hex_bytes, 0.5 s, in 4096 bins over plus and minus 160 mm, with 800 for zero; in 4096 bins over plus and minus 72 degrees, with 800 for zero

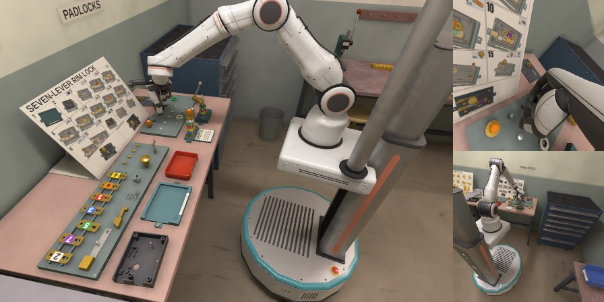R -298 591 958, 0 100 0, -40 0 92, 7, tips 25 45 154, 25 83 157, 9 63 91, -14 60 81, -31 59 73. Base. Camera 1443, 2 65 76, 100 -3 0

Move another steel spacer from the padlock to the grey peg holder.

7FB81384C800800800FFF800800800800800800800800800800800800800800800800800800
